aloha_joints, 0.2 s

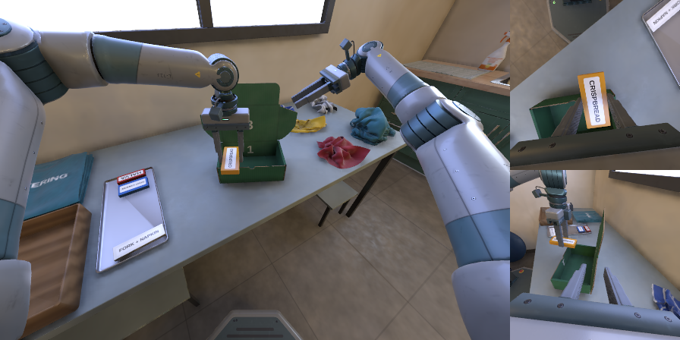R joints 92 26 -68 38 -49 94 -74, 784 -158 256, -7 84 -53, 100 8 0, 43. L joints 114 24 -108 99 -69 80 -108, 590 82 139, -1 1 -100, -5 100 1, 57. Torso joints 576. Base. Head 0 43. Camera 140 -1 507, 73 0 -68, 0 -100 0
[1.994, 0.412, -1.881, 1.722, -1.197, 1.403, -1.882, 0.44, 1.610, 0.452, -1.192, 0.655, -0.863, 1.636, -1.298, 0.34, 0.576, 0.000, 0.000, 0.000, 0.001, 0.749]

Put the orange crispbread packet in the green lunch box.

[1.941, 0.242, -1.868, 1.453, -1.190, 1.425, -1.960, 0.43, 1.610, 0.453, -1.192, 0.656, -0.863, 1.637, -1.298, 0.34, 0.576, 0.000, 0.000, 0.000, 0.000, 0.749]
